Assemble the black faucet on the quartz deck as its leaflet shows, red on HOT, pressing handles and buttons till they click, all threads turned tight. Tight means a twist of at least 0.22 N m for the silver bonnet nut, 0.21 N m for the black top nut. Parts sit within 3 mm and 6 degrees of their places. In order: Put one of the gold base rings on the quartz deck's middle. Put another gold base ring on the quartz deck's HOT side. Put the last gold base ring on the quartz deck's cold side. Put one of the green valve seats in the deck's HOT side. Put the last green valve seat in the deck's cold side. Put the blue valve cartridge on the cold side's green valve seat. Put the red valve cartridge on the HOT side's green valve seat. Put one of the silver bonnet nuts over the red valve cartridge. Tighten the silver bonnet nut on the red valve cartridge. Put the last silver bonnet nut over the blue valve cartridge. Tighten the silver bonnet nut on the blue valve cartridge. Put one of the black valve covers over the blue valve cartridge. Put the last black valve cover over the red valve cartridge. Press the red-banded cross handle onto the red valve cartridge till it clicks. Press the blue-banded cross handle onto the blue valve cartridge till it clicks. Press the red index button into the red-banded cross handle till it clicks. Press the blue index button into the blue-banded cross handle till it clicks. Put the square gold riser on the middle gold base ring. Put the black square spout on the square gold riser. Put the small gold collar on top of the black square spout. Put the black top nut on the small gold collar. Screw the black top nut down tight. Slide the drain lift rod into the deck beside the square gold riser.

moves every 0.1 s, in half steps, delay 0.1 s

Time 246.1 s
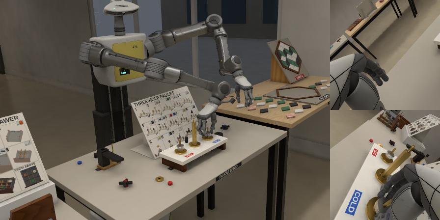C518 R544657641500600500417500445029t514525634i528568635m507573636r489546560e482576663 L601637698500600500455500589061t512488634i525410635m507410635r489457571e573534791

Rt499495500i499511500m500508500r500499506
Rt500497500i499510500m500505500
Rt500499500i499505500r500499506
Rt500501500i499500500r500499505
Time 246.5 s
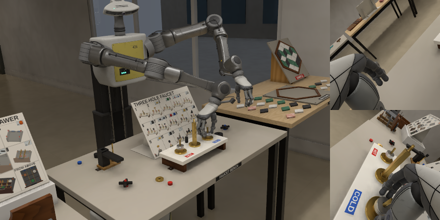C518 R544657641500600500417500445043t514521634i527579635m507580636r489545565e482576663 L601637698500600500455500589061t512488634i525410635m507410635r489457571e573534791

R494498501500498498500r500498505
R494498499500472500500t500501500r500499503e487496470
R494496499500438500500t500501500e473486432
R496496499502418500500
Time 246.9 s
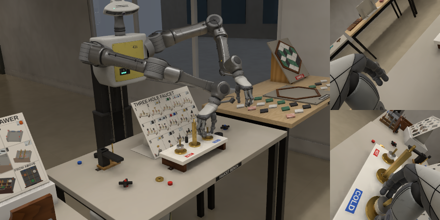C518 R544657641500600500422499438042t514521634i526579635m507580636r489543571e480575659 L601637698500600500455500589061t512488634i525410635m507410635r489457571e573534791

R496498499502410500500
R498498500500406498500
R498498500500404498500e463462437
R498498500502404500500
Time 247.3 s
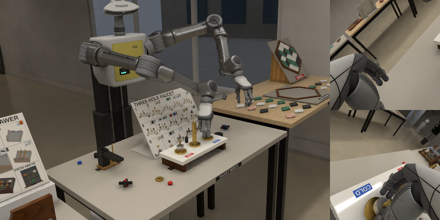C518 R544657641500600499476499403041t514522634i526579635m507580636r489543571e472569642 L601637698500600500455500589061t512488634i525410635m507410635r489457571e573534791

R498498500502404500500e456468442
R498496500502404500500
R498498500502406500500e449478448
R496498501502426498500
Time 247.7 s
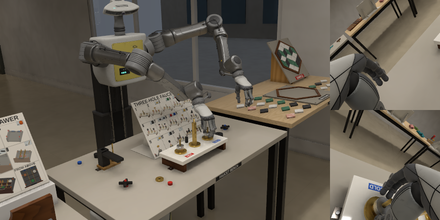C518 R544657641499600499547500412041t514522634i526579635m507580636r489543571e463561630 L601637698500600500455500589061t512488634i525410635m507410635r489457571e573534791

R496498499502464498500
R498498498
hold
hold
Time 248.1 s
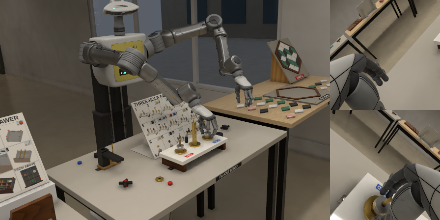C518 R544657641500600499574500433041t514522634i526579635m507580636r489543571e457559624 L601637698500600500455500589061t512488634i525410635m507410635r489457571e573535791

hold
Rt500501500m500498499
Rt501504500i500496500m500494499
R498498500m500495500
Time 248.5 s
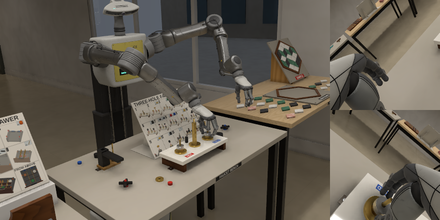C518 R544657641500600500574500432041t514522634i526579635m507579635r489543571e457559624 L601637698500600500455500589061t512488634i525410635m507410635r489457571e573535791

Rt501504500m500496500
Rt500499500i500496500m500496500
Rm500495500
Ri500496500
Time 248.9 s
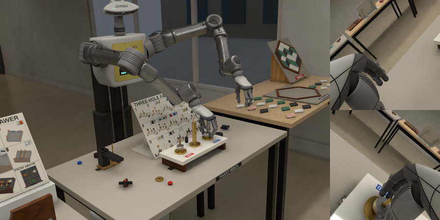C518 R544657642500600500574500432033t514524634i526574635m507574635r489543571e457559624 L601637698500600500455500589061t512488634i525410635m507410635r489457571e573535791

R498498500i500496500m500496500
Rm500495500
Ri500496500m499500500
Rt501508499i499498500m499497499
Rt502525494i498491497m499490495r500500498
Rt503531490i498487495m499486493r500500497
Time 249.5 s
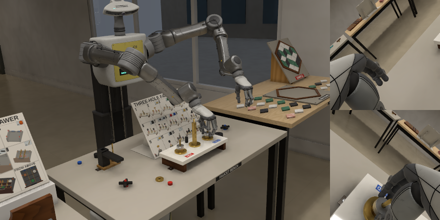C518 R544657641500600500574500432030t514523634i526569636m507569635r489543571e457559624 L601637698500600500455500589061t512488634i525410635m507410635r489457571e573535791

Rt502529491r500500497
R498496500500504500500t503532489i498485494m500485493r500500497
R498496500500522500500t503535487i497483494m500483492r500500497e517502516
R498496500500540500500t504539484i497481493m500481491r500500497
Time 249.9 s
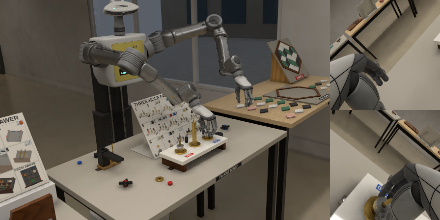C518 R544657642500600500573500432026t515526634i526569635m506568634r489543568e457559624 L601637698500600500455500589061t512488634i525410635m507410635r489457571e573535791

R496496501500550500500t504539484r500501497
R496498501500552500500t504539484r500501497e534514533
R498498502500552500500t504539484m498482492r500501497
R503496504498552500500t504539484r500501497
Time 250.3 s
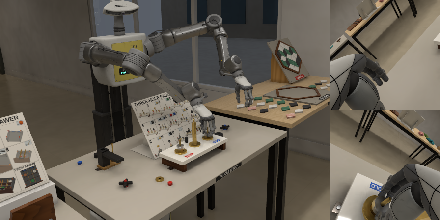C518 R543657641500600500547501412025t515527634i526569635m508567634r489544564e462561629 L601637698500600500455500589061t512488634i525410635m507410635r489457571e573535791

R503496504498554500500t504539484m498485493
R505496503498550498500t504539484r500501498
R500496502498532500500t504539484r500501499
Rt504539484m499481491
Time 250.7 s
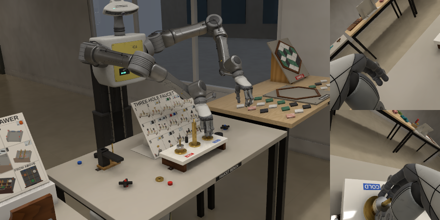C518 R544657641500600500512500401025t515527634i527568635m507568635r489545561e467565635 L601637698500600500455500589061t512488634i525410635m507410635r489457571e573535791

R498498500500504500500t503539484r500501500
Rt503539484
Rt502530490i497486495m499485494 L494500499500502500500
Rt500511498i499495499m500495498 L483508493500506500500
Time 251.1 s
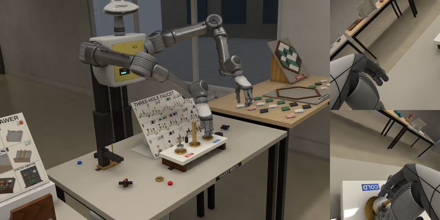C518 R544657641500600500507500400025t515527634i527568635m507568635r489547560e468565636 L601637698500600500455500589061t512488634i525410635m507410635r489457571e573535791

Rt500499500i500501500m501500500r500499500 L467518483500514500500
Rm500501500 L449530474500522500500
Ri500501500 L436538466500528500500
Rt500500499i500501500m499500500 L427544461498530500500
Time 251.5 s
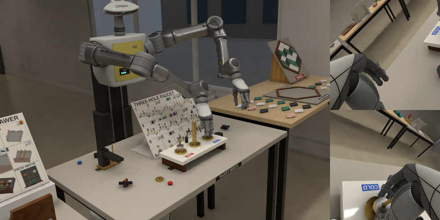C518 R544657641500600500507500400030t514524634i527570635m507570635r489546560e468565636 L594641694500600500464500593061t512488634i525410635m507410635r489457571e574538788

Rt500498500i500503500m500502500 L425546462498532500500
Rt499496500i499507500m500508500r500499503 L425546460500532500500
Rt499496500i499508500m500511499r500499506 L425544460500532500500
Rt500499500m500507500r500498508 L429542463498530500500
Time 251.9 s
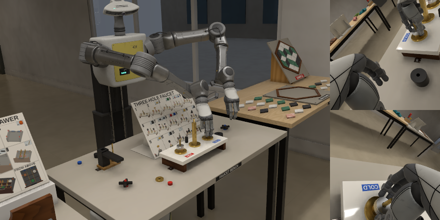C518 R544657642500600500506500400035t514522634i527573635m507573635r489545561e468565636 L579652686500600500487500599061t512488634i525410635m507410635r489457571e576547780

R496494499t500501500m500502500r500499506e505494505 L436538468498528500500
R496476501r500499505 L449528474500522500500
R498458502 L465518483500514500500
R496448501t500501500r500500502 L481508493
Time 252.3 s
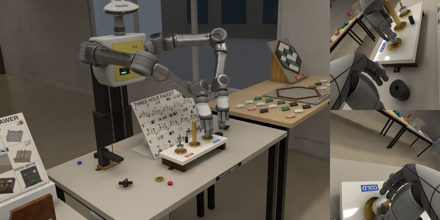C518 R544655641500600500506500400042t514521634i526579635m507580635r489544569e468563636 L566660679500600500508500600061t512488634i525410635m507410635r489457571e577555771

R496442501
R498424500e495454495 L498498500
R494412499e490442491 L498498500
R477408483500496500500e474436476
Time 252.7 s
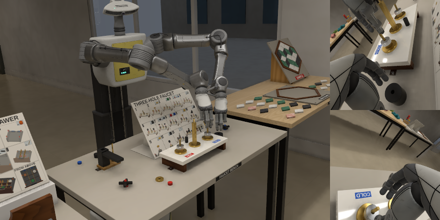C518 R544642641500600500506500400041t514522634i526579635m507580635r489544571e467555634 L563662677500600500510500599061t512488634i525410635m507410635r489457571e577556770

R456418467500492500500e453436459
R435444450500488500500
R419470438500486502500
R410490434502484502500
